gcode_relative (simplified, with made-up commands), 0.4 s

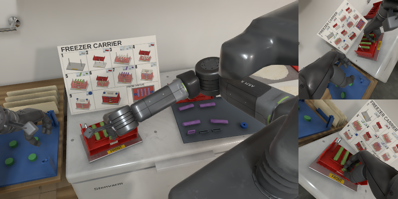R 486 64 79, 4 0 -100, 99 -13 4, 2, tips 15 37 124, 24 54 125, 6 54 125, -10 43 56, -22 42 51. L 514 282 192, 0 0 -100, -68 73 -1, 31, tips 15 -24 124, 23 -70 125, 6 -70 125, -10 -40 66, -21 -39 60. Base. Camera -43 246 782, 61 -39 -69, -54 -84 0

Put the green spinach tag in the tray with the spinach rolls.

T1 G91 G1 X0.0 Y0.0 Z0.0 A0.0 B0.0 C0.0 S10.4
T1 M100 (thumb) -0.2 -3.3 0.4
T1 M100 (index) 0.0 4.9 0.2
T1 M100 (middle) 0.1 4.9 0.2
T1 M100 (ring) 0.1 -1.7 2.8
T1 M100 (little) 0.1 -1.1 1.9
T2 G91 G1 X0.0 Y0.0 Z0.0 A0.0 B0.0 C0.0 S31.5
